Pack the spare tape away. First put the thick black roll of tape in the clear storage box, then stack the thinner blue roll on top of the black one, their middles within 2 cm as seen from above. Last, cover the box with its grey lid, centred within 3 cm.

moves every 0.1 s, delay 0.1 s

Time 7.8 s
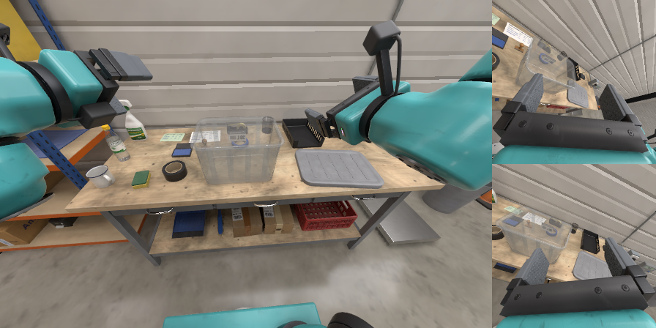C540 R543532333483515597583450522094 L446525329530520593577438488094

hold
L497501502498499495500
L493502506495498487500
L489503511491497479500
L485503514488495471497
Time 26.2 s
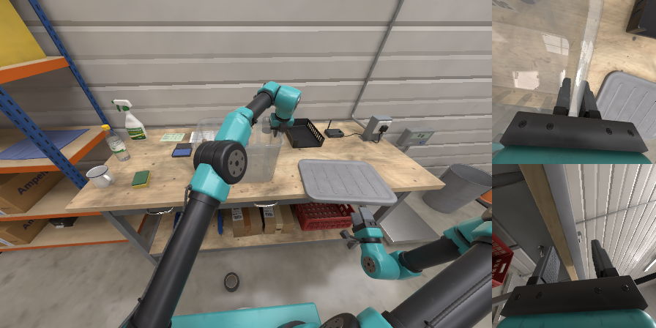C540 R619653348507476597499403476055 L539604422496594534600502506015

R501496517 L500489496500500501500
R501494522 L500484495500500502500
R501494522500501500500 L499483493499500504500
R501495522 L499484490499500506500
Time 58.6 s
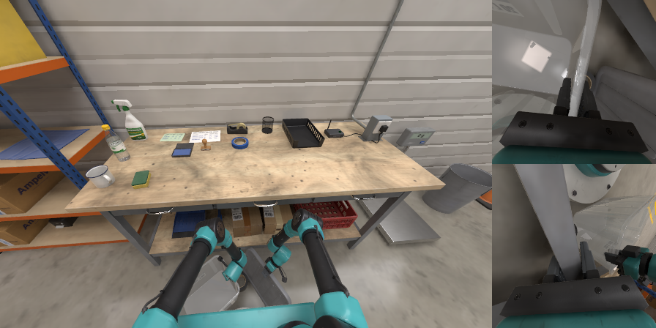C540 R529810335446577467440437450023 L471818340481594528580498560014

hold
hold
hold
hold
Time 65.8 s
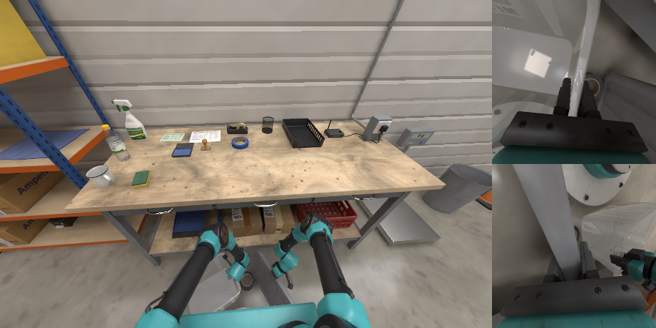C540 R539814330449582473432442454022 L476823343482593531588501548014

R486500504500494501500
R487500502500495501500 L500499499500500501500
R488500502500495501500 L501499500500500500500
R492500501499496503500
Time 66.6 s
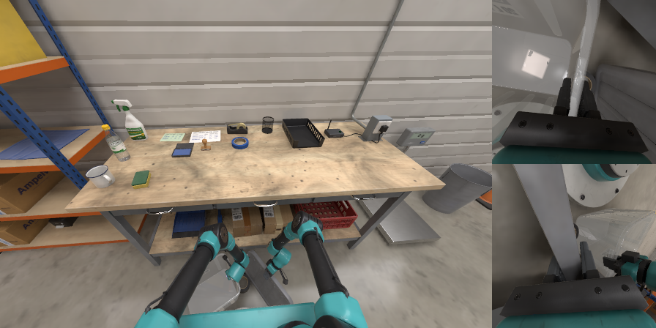C540 R532815333450580467439441447022 L476823343483594531588501547014

R497498495494497508500 L502498502502499498500
hold
hold
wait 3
R497498494 L501497503
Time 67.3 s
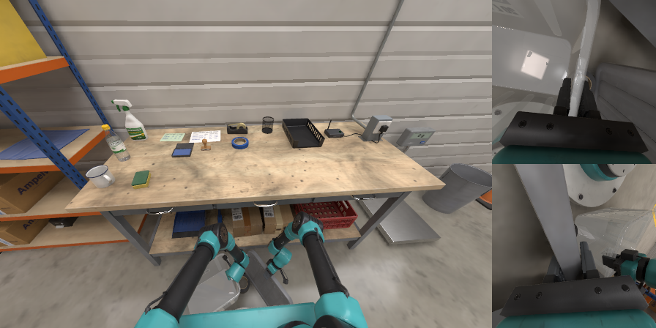C540 R532815333449579467440439448023 L476823342484594531588500547014

R497497494 L501496503
R497495495 L501494503
R497493495 L502493504
R497492495 L502492504
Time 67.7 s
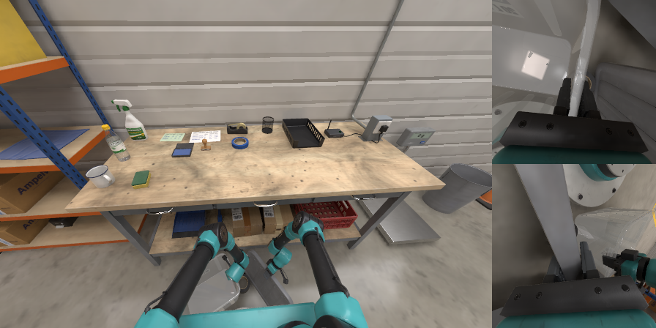C540 R532813333449579467440440448023 L476822342485594531588499547014

R497492494 L501491503
R497491494 L501490503
R497491494 L501490503
R496491495 L501490503
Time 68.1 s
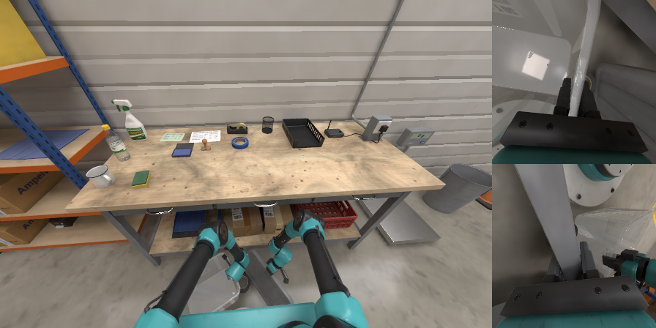C540 R532811333449579467439440448023 L476820343485594531588499547014

R496492494 L501490503
R497492495 L501490504
R498492495 L501491504
R497492494 L501492503
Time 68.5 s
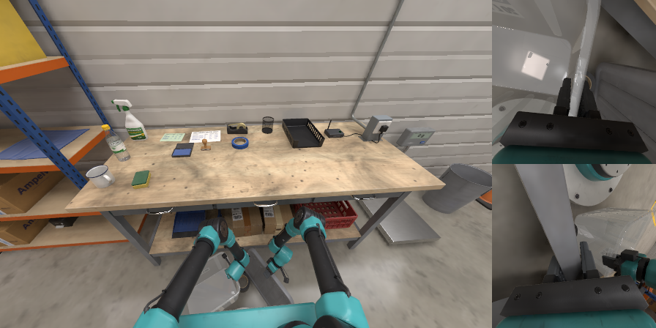C540 R532808333449579467440440448023 L476817343485594531588499547014

R497494494 L501493503
R497495494 L501493503
R497495494
hold
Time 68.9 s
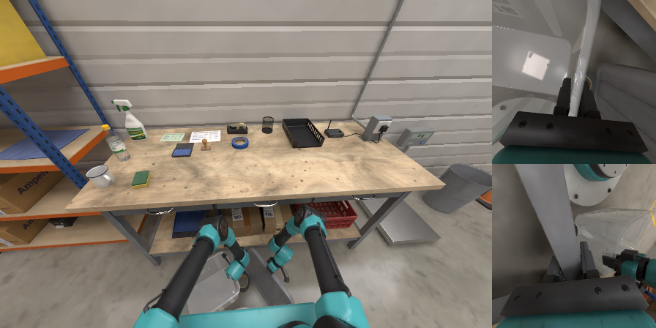C540 R532806333449579467439440448023 L476815342485594531588499547014

L502496503
hold
hold
hold
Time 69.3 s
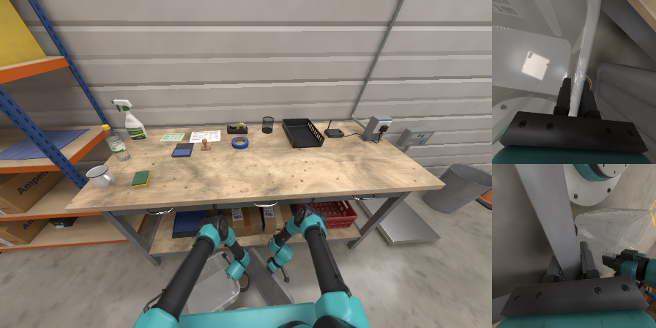C540 R532806333449579467440440448023 L476815342485594530588499547014

R496498495 L501497503
R496498495494496507500
R496498495 L502497502
R496498495 L502497502
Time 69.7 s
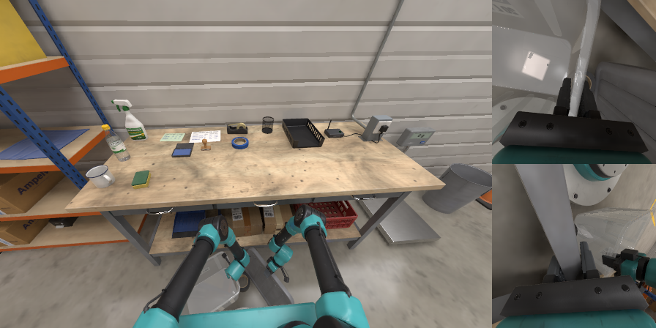C540 R532806334449579467440439448023 L476815342485594530588499547014

R496498496 L502497501
R496499496
L502497502
R496498495
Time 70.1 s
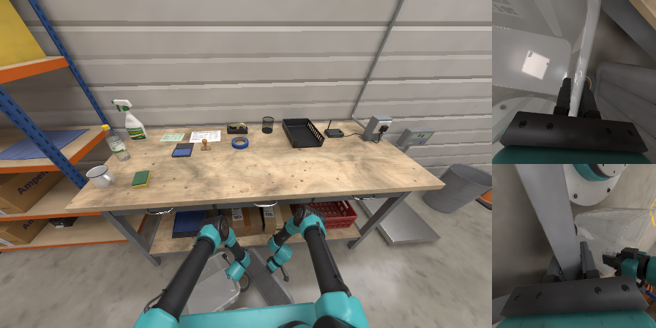C540 R531806334449579466440439448023 L476815342484594531588500547014

hold
hold
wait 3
L502496502
R496497494495497507500 L502495502
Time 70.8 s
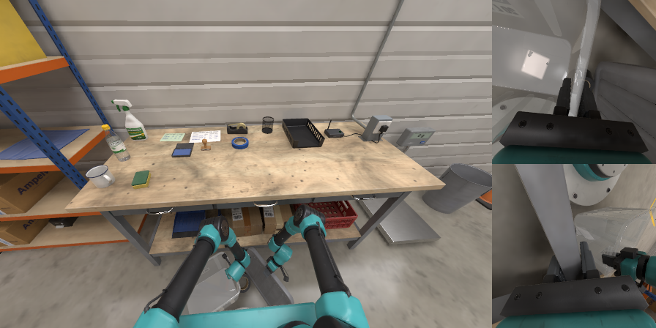C540 R531806334449579466440439448023 L476815342484594531588500547014

R496496494495498507500 L502494502501498499500
R496496494 L502494502
R497495494 L502493501502497499500
R496494494495498507500 L502493501
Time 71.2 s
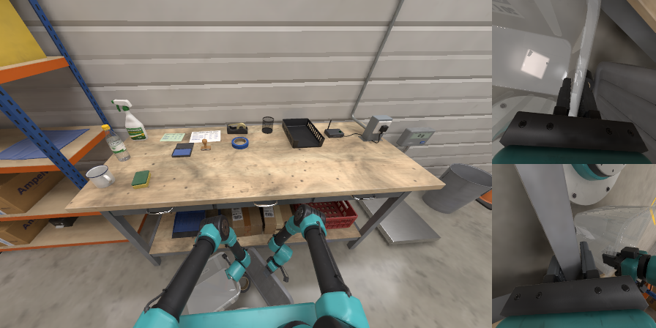C540 R531804334448579467439439449023 L476813341483594531587499549014

R496494494 L502493501501497499500
R496494494495498507500 L502493501
R496494494 L502493501502498499500
R496495494 L502493501
